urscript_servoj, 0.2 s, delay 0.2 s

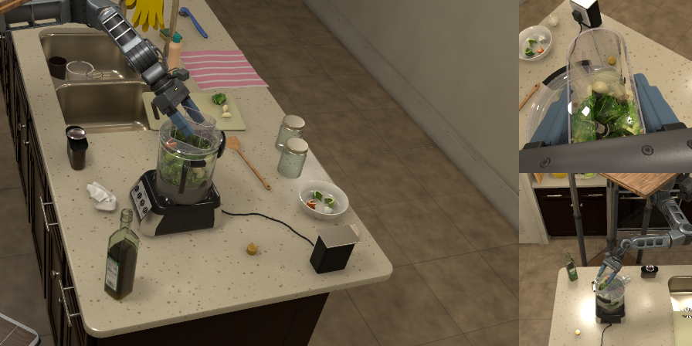R joints 29 94 86 99 122 57 -51, 457 -704 355, 3 -77 -64, -100 -4 1, 60. Torso joints 482. Camera -888 -1219 1355, 77 17 -61, 37 -91 21
servoj([0.5042, 1.6373, 1.5055, 1.7276, 2.1311, 0.9885, -0.8896])
rq_move(92)
set_torso([0.482])

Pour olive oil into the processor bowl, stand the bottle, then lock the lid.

servoj([0.5041, 1.6343, 1.5087, 1.7270, 2.1344, 0.9873, -0.8900])
rq_move(118)
